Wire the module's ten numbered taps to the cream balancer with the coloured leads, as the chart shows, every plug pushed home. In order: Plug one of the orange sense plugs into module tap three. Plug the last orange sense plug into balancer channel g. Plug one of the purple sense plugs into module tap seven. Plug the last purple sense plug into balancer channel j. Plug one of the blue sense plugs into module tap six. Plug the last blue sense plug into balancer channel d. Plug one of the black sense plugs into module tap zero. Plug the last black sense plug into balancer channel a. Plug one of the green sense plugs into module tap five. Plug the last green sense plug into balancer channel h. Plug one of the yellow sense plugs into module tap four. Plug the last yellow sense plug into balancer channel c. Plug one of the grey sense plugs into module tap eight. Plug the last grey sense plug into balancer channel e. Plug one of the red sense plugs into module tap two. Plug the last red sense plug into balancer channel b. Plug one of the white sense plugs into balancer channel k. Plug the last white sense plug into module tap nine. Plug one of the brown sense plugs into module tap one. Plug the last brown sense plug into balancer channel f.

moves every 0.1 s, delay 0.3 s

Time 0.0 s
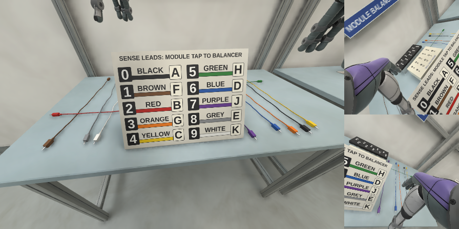C541 R572514312500600500525500597096t515488623i521606624m504606625r487607622e610503241 L465500344500600500475500403096t515512623i521394624m504394625r487393622e409501292 E515540

hold
R500498500 L500498500
R500493499e499499504 L500493499e504500505
R500486499e499496506 L500485499e507498508
R500480500e498490506 L500480499e508492508
R500475500e497485506 L500475500501500500500e510487507
R499471499501500500500e496481505 L500472500e510483505
R500473499e496481503 L500473499e509481504
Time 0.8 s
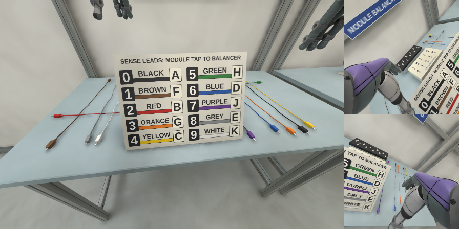C541 R572513313500600500525500597096t515488623i521606624m504606625r487607622e610506244 L465499344501600500475500403096t515512623i521394624m504394625r487393622e412504296 E515540

R500476500e497481502 L500476499e507481502
R500477500e497480502 L500477500e506481502
R500478500e497479500 L500477500e505481501
R500478500e497479500 L500478500e505481500
R500479500e497481500 L500479499e504483500
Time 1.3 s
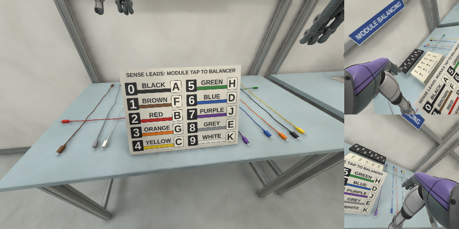C541 R572510315500600501525499597096t515488623i521606624m504606625r487607622e609508247 L466497346501600501475501403096t515512623i521394624m504394625r487393622e416507299 E515540

R500479500e497481500 L500479499e504483500
R500479500e498480499 L500479500e504482500
R500478499e498478498 L500478500e504480499
R500477500e497477497 L500477500e505480499
R500480500e497479497 L500480500e505482499
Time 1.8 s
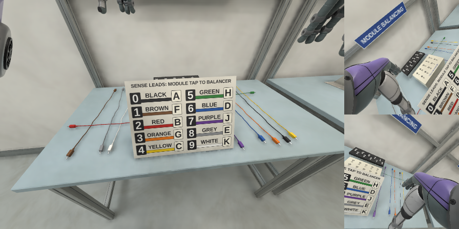C541 R573510318500600501525499597096t515488623i521606624m504606625r487607622e608508250 L466497349501600501475501403096t515512623i521394624m504394625r487393622e420507303 E515540

R500483501e497482498 L500483501e505484499
R500487501e498484498 L501487502e503486498
R500493502499500500500e499488497 L501493503499500500500e500490497
R500499502e500495499 L501500502
R501503501
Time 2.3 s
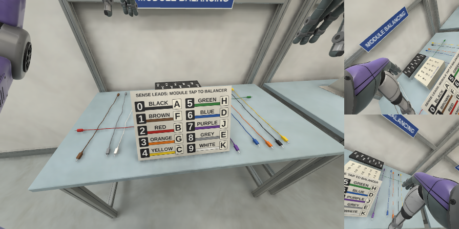C541 R574513322500600501525499597096t515488623i521606624m504606625r487607622e608510254 L467499354501600501475501403096t515512623i521394624m504394625r487393622e423511306 E515540

hold
hold
hold
E496501
E479508
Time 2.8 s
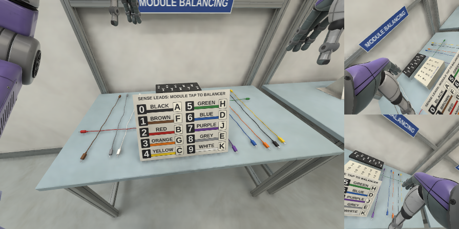C541 R575516324500600500525500597096t515488623i521606624m504606625r487607622e608512255 L468502356501600500475500403096t515512623i521394624m504394625r487393622e423513307 E515540

E456517
L500499500 E440522
E446520
hold
hold
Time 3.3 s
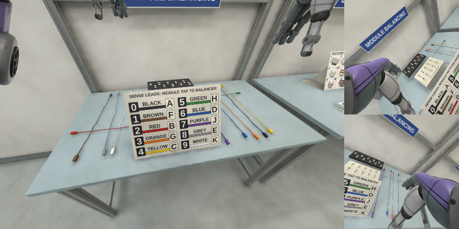C544 R561514334500600500512500599096t515488623i521606624m504606625r487607622e604511269 L451501351501600500489500401096t515512623i521394624m504394625r487393622e413512297 E507543

hold
hold
hold
hold
hold
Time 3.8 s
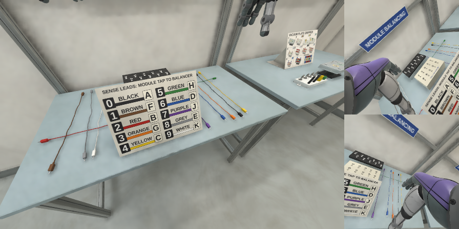C546 R548514341500600500500500600096t515488623i521606624m504606625r487607622e598510282 L437500345501600500501500400096t515512623i521394624m504394625r487393622e406511287 E500546

Lm500501500
Li498500500m500515500r500508501
Li496500500m500547485r500538496
Li495500500m501555465r502563471
Lm502541453r502553450
Li498500500m502517465r503526455
Lr501504474
hold
Lr500499495
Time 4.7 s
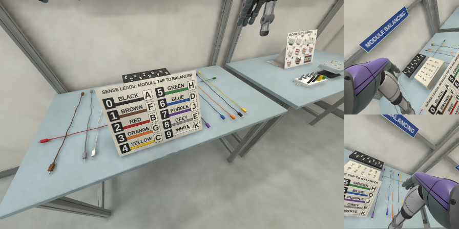C546 R548513341500600500500500600096t515488623i521606624m504606625r487607622e598510282 L437500345501600500501500400074t515512623i516395624m505452591r489456593e406511286 E500546

Rm500499500
Ri498500500m500485500r500492501 Lr500500499
Ri496500500m500453485r500462496
Ri495500500m501445465r502437471
Rm502459453r502447450
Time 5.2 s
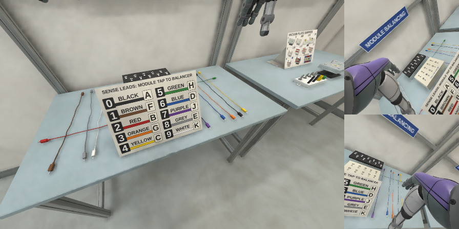C546 R548513341500600500500500600096t515488623i521606624m504606625r487607622e598510282 L437500345501600500501500400072t515512623i515394624m506457575r490460566e406511286 E500546

Ri498500500m502483465r503474455
Rr501496474
hold
Rr500501495
R501504499499501499500t500505501i500495501 L500501499t500495501i500505501
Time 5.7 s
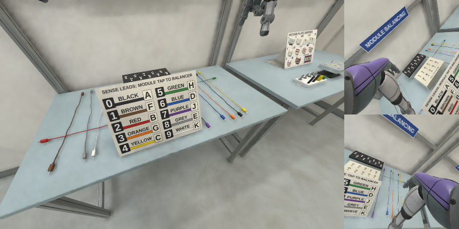C546 R548513341500600500500500600072t515488623i516604624m506544579r490540577e598510282 L437500345501600500501500400072t515512623i515394624m506457575r490460566e406511286 E500546

R504510497499503497500t500511501i500489501e504498495 L500504498501498498500t500489502i500510502
R509520494497506494500t500512501i500488501e508496492 L499509497501496495500t500489501i500512501e488507493
R514530490496510491500t500513500i500488500e510493487 L499513494502494492500t500487500i500513500e482508488
R516538488494512489500t500512500i500487500e509493487 L499515492502493491500t500490500i500511500e478509483
R517539487494513489500t500513500i500487500e507494489 L499516492503493490500t500489500i500512500e479511483
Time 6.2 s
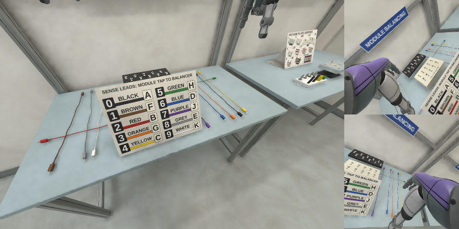C546 R549515341502600499502501600063t515493624i515599625m506543575r490540566e599510282 L437501344502600501502501400064t515507624i515400625m506457575r490460566e405511286 E500546

R518540488494513489500t500513500i500487500e505496493 L500517493502493490500t500488500i500512500e479511482
R518541488494513488500t500511500i500488500e503494494 L500517493502493490500t500489500i500512500e480511481
R518541488493513488500t500509500i500488500e499490496 L500517492502493490500t500490500i500511500
R517540488494512489500t500509500i500496500e497490498 L499517492502494490500t500491500i500505500
R515536489495511490500t500508500i500496500e495492501 L499515493502494491500t500496500
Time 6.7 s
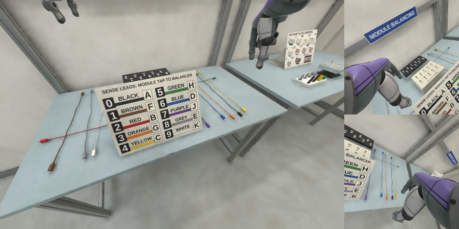C546 R558534334518598488523508597033t515513624i515579625m506543575r490540566e603507276 L438508341517598506514504401035t515489625i515420625m506457575r490460566e395516278 E500546

R511526492496508492500t500502499i500495499m500500499e496495502 L500510495502495494500t500494498i500510498m500500499r500500499
R507516495497505495500t501511497i502483496m500500497r500500498e497495501 L500507497501497496500t500499500i500502500r500500499
R504507498t500501500i500499500m500501500r500500501 Lt500495499i500504499
Rt501511498i501493498m500500499r500500499 L500500500t501485497i502512497m500500498r500500498
R500500500t499496501i498508502m500500502r500500501 Lt500499500i499500500m500500501r500500501
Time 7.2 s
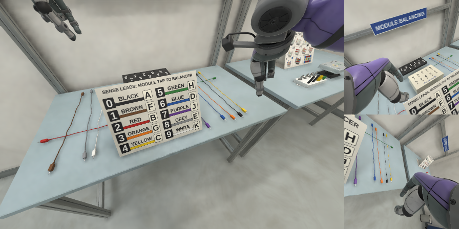C546 R567552328532591474544510589014t515526624i516567625m506543574r490540566e602503275 L438516338530594513525505403018t515477624i515431625m506457574r490460566e388523271 E500546

Rt499497501m500500501 Li499495501
Lt499508502 B503501499
B511503497
B522506493
B535510489
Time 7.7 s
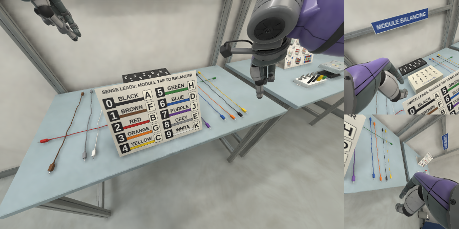C546 R568554328533590472545511588009t515529624i515564625m506543574r490540566e602502275 L438517338532594513526505404010t515471624i515436625m506457574r490460566e387523270 E500546

B546513485
B554515482
B560517481
B564518480
B564518479
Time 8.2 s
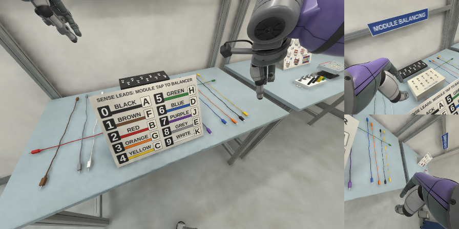C546 R568554328533590472545511589012t515528624i515566625m506544574r490540566e602503276 L438517338532594513526505404015t515475624i515433625m506457575r490460566e387524271 E500546

B564518479
B560516481
B554515483
B546513485
B536510488
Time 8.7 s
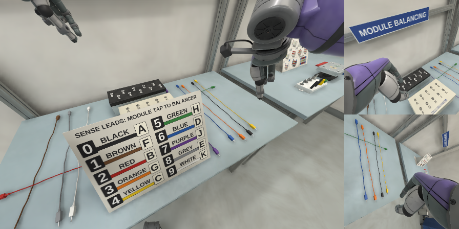C546 R568554328533590472545511588012t515528624i515566625m506544575r490540566e602502277 L438517338532594513526504404015t515475624i515433625m506457575r490460566e387523273 E500546

B525507492
B512504496
hold
hold
hold
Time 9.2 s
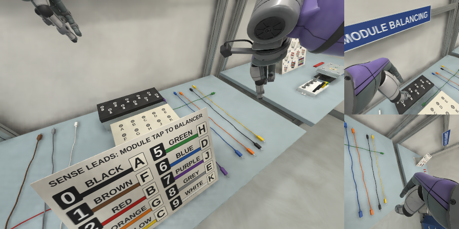C546 R568554328533590472545511588012t515528624i515566625m506544575r490540566e602502274 L438517338532594513526504404015t515475625i515433625m506457575r490460566e387523269 E500546

hold
hold
hold
hold
hold
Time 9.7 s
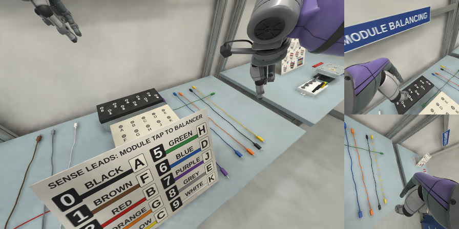C546 R568554328533590472545511589012t515528624i515566625m506544575r490540566e602502275 L438517338532594513526505404015t515475625i515433625m506457575r490460566e387523270 E500546

hold
R503506499499502498500 L500502499500499499500
R506514496498505496500 L500505498501498497500
R511525493497508493500e495501506 L500508496501497495500
R514532490495510491500e492499508 L500511495502496494500
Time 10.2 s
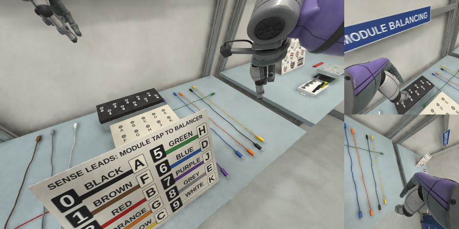C546 R568554328533590472546511588012t515528624i515566625m506544575r490540566e602503275 L438517338532594513526505404015t515475625i515433625m506457575r490460566e387524270 E500546

R517537489494512490500 L499512494502495493500
R517537490495512490500 L499512494502495493500
R518539489495512489500 L500513494501495493500
R518538489495512490500 L500513494501495493500
R518538489494512490500 L500512494502495493500
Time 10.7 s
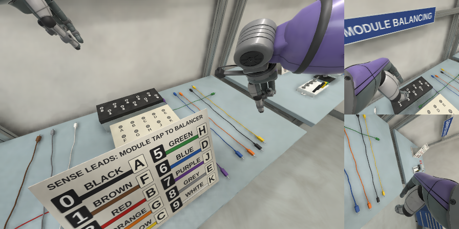C546 R575569323540582459561510578012t515528624i515566625m506544575r490540566e598506281 L438522335540590518533504406015t515475625i515433625m506457575r490460566e383528263 E500546

R517538489494512490500 L500512494502495493500
R516539490495511490500 L500513494502495493500
R514540492496510491500 L500513494502495493500
R510542495497506494500 L500512493502495493500
R505543497499503497500 L500512494501495493500
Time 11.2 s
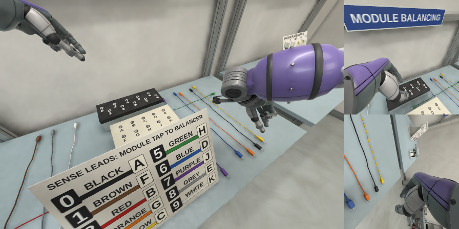C546 R583586317543571444577505564012t515528624i515566625m506544575r490540566e595515286 L439527333548584525542503409015t515475625i515433625m506457575r490460566e379530256 E500546

R501537498 L500510495501496495500
R500526499 L500507497501498496500
R500513500 L500503498
hold
hold
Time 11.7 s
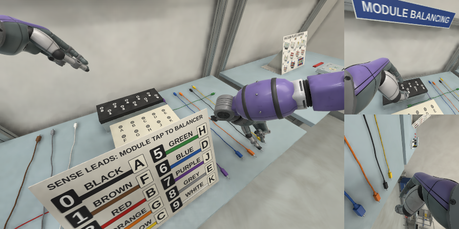C546 R588607314543564436583500556012t515528624i515566625m506544575r490540566e590528292 L439533330555578531549500413015t515475625i515433625m506457575r490460566e376531247 E500546

hold
R500506501
R499514501
R499523500500501500500
R499527500
R500524500
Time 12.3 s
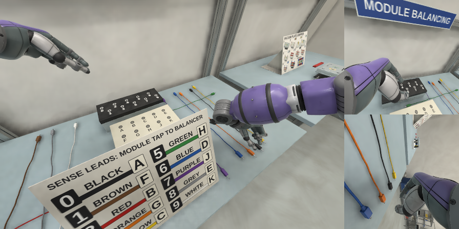C546 R588612314543564437583500556012t515528624i515566625m506544575r490540566e588532293 L439534330556576532550500413015t515475625i515433625m506457575r490460566e375531245 E500546

R500517500
R500510500
R500506500
hold
R500501500
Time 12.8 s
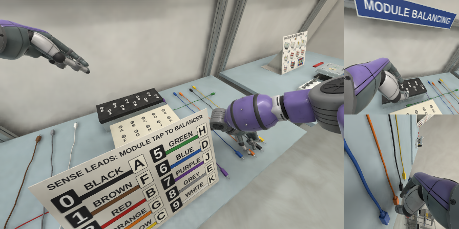C546 R587622314542564436583500555012t515528624i515566625m506544575r490540566e585538294 L439534330556576532550500413015t515475625i515433625m506457575r490460566e375531245 E500546

hold
Rt500505500i500495500
hold
Rt500505500
Rt500504500i501495500
Rt500504500i501495500
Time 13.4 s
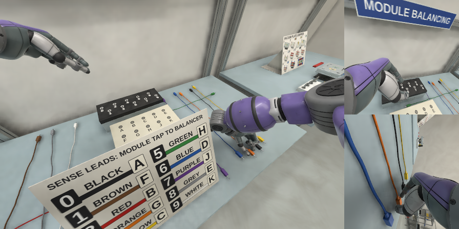C546 R587624314542564436583500555009t515530624i515564625m507544574r490540566e585539295 L439534330556576532550500413015t515475625i515433625m506457575r490460566e375531245 E500546

Rt500504500i501495500
Rt500502499i500497499
Rt501508497i501492497m500500498r500500498
Rt501513495i502487495m500500497r500500497
Rt501514495i502487495m500500497
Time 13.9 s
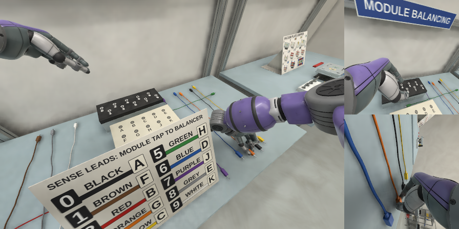C546 R587624314542564436583500555002t515534625i516559626m506544574r490540566e585539295 L439534330556576532550500413015t515475625i515433625m506457575r490460566e375531245 E500546

Ri502487495m500500497r500500497
Rm500500497r500500497
Rm500500497
Rt502514496m500500497r500500497
hold
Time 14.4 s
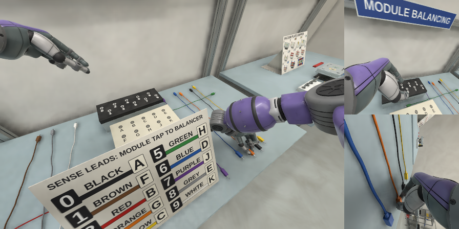C546 R587624314542564436583500555001t515535624i516558625m507544571r490540563e585539295 L439534330556576532550500413015t515475625i515433625m506457575r490460566e375531245 E500546

R500497500m500500497r500501497 L501500500
R500490500 L503500501
R499480501500500501500m500500497r500501498e504484499 L505500502500501500500
R498471502501499501500 L508500503500503500500
R494467504503497503500m500501498r500501499 L510500504500503500500
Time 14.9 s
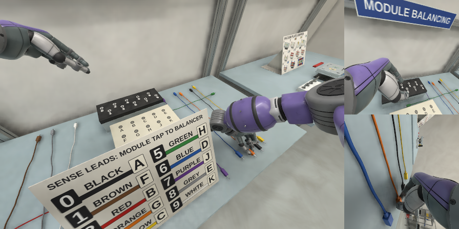C546 R587623314542564436583500555001t515535624i516558625m507544566r490541558e585539294 L439534330556576532550500413015t515475625i515433625m506457575r490460566e375531245 E500546

R489467507506493506500 L511501505500503500500
R485467510509491508500 L511500505500503500500
R483468511511489510500 L510500504500503500500
R482469512512489510500 L510500504500503500500
R481469513512488511500 L511500504500503500500
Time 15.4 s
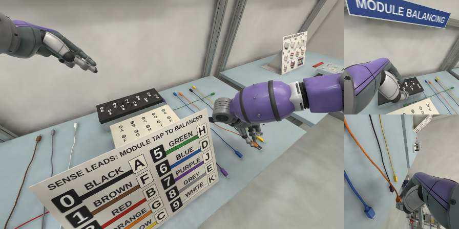C546 R584608317542571444579501561001t515535624i516558625m507545563r490542556e590528292 L444534332557576529546500411015t515475625i515433625m506457575r490460566e377532250 E500546

R482470512511489510500 L511501504500503500500
R482470512511488511500 L511501505500503500500
R481469512512488511500 L511500505500503500500
R482470513512488511500 L511500504500503500500
R482470513512489511500 L511500504500503500500
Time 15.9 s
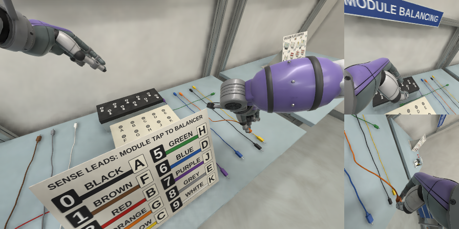C546 R573591325535589471563500578001t515535624i516558625m507545563r490542556e599515284 L450534334559577526540500408015t515475625i515433625m506457575r490460566e379534257 E500546

R483471512512489510500 L511501504500503500500
R482470512512488510500e512491483 L511500505500503500500
R482470512512488511500 L511500504500503500500
R483470513512488511500 L510500504501503500500
R483471513512488511500 L511501504501504500500
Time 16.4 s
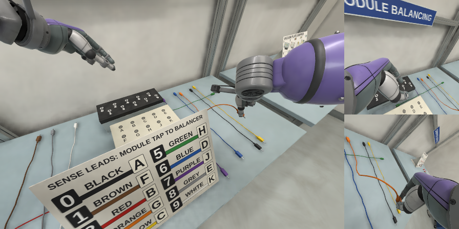C546 R563576332521598498546492588001t515535624i516558625m507545563r490542556e605510275 L456535336560577522535500406015t515475625i515433625m506457575r490460566e382535263 E500546

R483472512512488511500 L511500505500503500500
R483471513512488511500 L511500505500503500500
R483471513512488511500 L510500505500503500500
R483471513512488511500 L511500504500503500500
R484472513512488510500 L511500504500503500500
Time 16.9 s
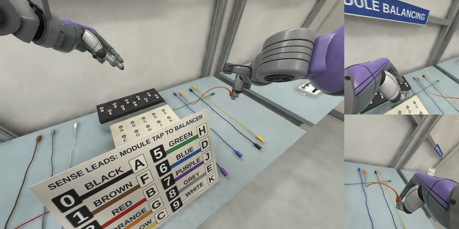C546 R554562339502598519531481593001t515535624i516558625m507545563r490542556e610510269 L461535338561577519530500405015t515475625i515433625m506457575r490460566e385536267 E500546

R483471513512488511500e506503491 L511501504500503500500
R484472513512489511500e504502493 L510501504500503500500e505498507
R483472513512488511500e504502494 L511500504500503500500
R483472514512488511500 L511499504500503500500
R484473514512488511500 L511500505500503500500
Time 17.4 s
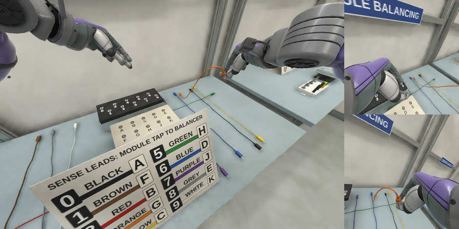C546 R544547346478590537515466593001t515535624i516558625m507545563r490542556e614512263 L466535340562577516525500403015t515475625i515433625m506457575r490460566e388537271 E500546

R484473514512488511500 L511500505500504500500
R483473514512488511500 L511501505500504500500
R483473514512488511500 L510501504500503500500
R484472514512489511500 L510500504501503500500
R487473511510491509500 L511500504500503500500
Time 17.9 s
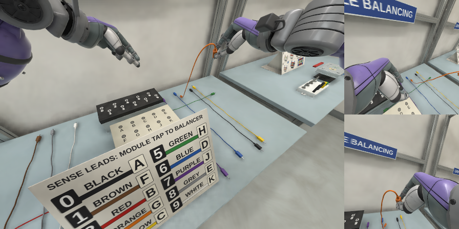C546 R535532354454575547504449586001t515535624i516558625m507545563r490542556e615513263 L472535342563577512519500402015t515475625i515433625m506457575r490460566e391536276 E500546

R491473507506494506500 L511501505500503499500
R496472503503497503500 L511501505500503499500
R499473501e496484499 L510500504500503500500
R500473500501500501500e496481497 L511500504500503500500
R500474500 L511500504500503500500
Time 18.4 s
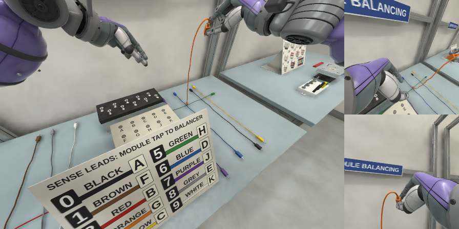C546 R527517359436559549500436577001t515535624i516558625m507545563r490542556e613515266 L478535344564576508513500401015t515475625i515433625m506457575r490460566e395537280 E500546

R501474500 L511500504500503500500
R500473500 L511500504501503500500
R500469500 L511500505501503500500
R500464500e492483500 L510500505500503500500
R500455500e492489504 L511500504500503500500
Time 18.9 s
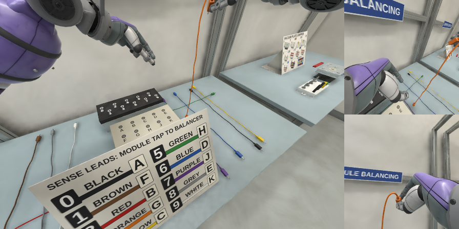C546 R527503360435558549500435576001t515535624i516558625m507545563r490542556e611506265 L484535346564577505507500400015t515475625i515433625m506457575r490460566e399537284 E500546

R501448500e490492509 L511501504500503500500
R500444500 L511501504500503500500
R500445500 L510500505500503500500
R500443499 L511500504500503500500
R500443500e478482511 L511500504500503500500
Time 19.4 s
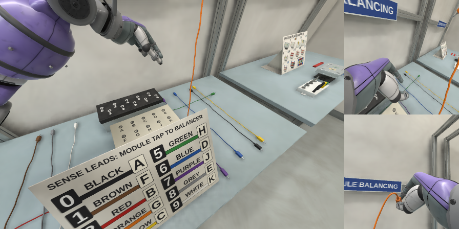C546 R527481360435558549500436576001t515535624i516558625m507545563r490542556e607499266 L489535349564577501502500400015t515475625i515433625m506457575r490460566e403538288 E500546

R500444500e474481513 L511500504500503500500
R500445501 L511500505500503499500
R500442500 L511500505500503499500
R500442500 L510500504500503500500
R500450500 L509500503500503500500
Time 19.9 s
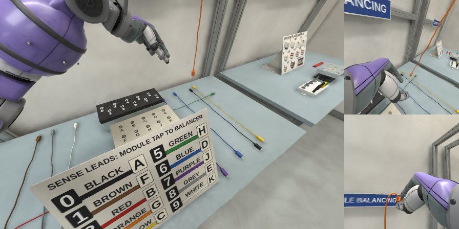C546 R527452360435559549500436577001t515535624i516558625m507545563r490542556e596489272 L495535351564577498496500400015t515475625i515433625m506457575r490460566e408538291 E500546

R500463500 L507501503
R501479501 L504501502500501500500
R501490501
Rt503514495m500500499r500501500
hold
